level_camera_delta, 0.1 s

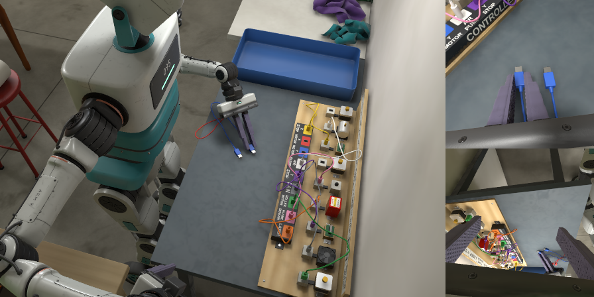R -58 903 292, 33 82 47, -82 0 57, 128. L 100 1104 844, 32 71 -63, -89 1 -45, 15. Base. Camera 1124, 0 80 60, 100 -1 0

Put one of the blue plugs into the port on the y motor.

R500500500500500500501 L503467501506503503485 B500500500
